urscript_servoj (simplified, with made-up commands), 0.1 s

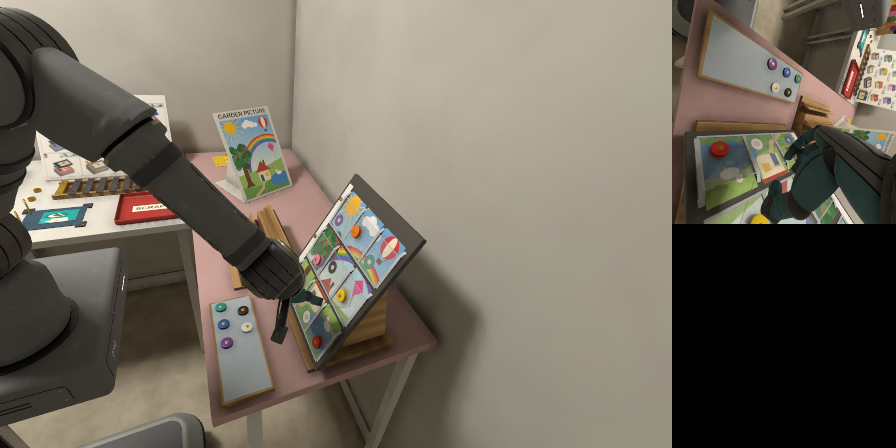R joints 22 27 -1 112 -123 -47 -23, 502 -67 151, 75 1 -66, -38 83 -42, 19, tips 14 17 91, 14 62 92, 5 37 62. Torso joints 580. Base. Camera 333 -450 611, 39 73 -56, 91 -40 11
servoj([0.3837, 0.4676, -0.0245, 1.9545, -2.1438, -0.8285, -0.4092])
rq_move(195)
set_thumb([0.014, 0.017, 0.091])
set_index([0.014, 0.062, 0.092])
set_middle([0.005, 0.037, 0.062])
set_torso([0.580])
set_base([0.000, 0.000, 0.0000])

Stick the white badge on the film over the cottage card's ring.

servoj([0.2861, 0.4888, -0.0785, 1.9465, -2.3126, -0.8899, -0.1536])
set_middle([0.005, 0.037, 0.063])
